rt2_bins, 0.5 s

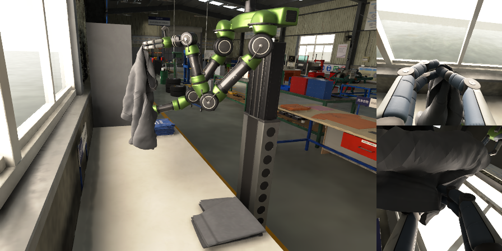R 666 -147 409, 29 73 62, -35 -52 78, 0, tips 0 -5 146, 12 5 148, -12 4 147. L 620 -34 770, 98 -2 -17, -3 -100 0, 0, tips 0 3 140, 12 -8 145, -12 -6 144. Base. Camera 813 1371 746, -29 -91 -28, -96 29 3

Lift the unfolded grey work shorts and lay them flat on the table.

0 128 128 128 128 128 128 255 128 128 128 128 128 128 128 128 128 128 128 128 128 128 128 255 128 128 128 128 128 128 128 128 128 128 128 128
